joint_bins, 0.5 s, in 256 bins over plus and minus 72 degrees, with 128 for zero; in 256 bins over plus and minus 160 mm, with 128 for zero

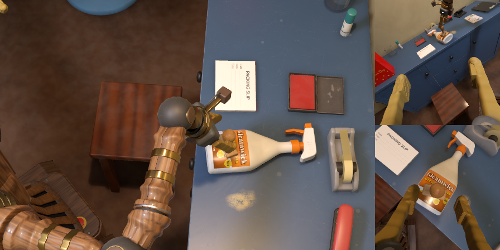R joints 122 63 70 102 80 76 55, 545 -388 954, 49 -13 -86, -27 -96 0, 62. L joints 158 67 51 129 -38 -32 154, 382 128 1114, 38 -83 -40, -92 -38 -8, 100. Torso joints 256. Camera 125 -799 2201, 27 34 -90, 76 -65 -2

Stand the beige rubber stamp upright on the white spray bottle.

140 129 132 133 135 141 128 174 128 128 128 128 128 128 128 255 128
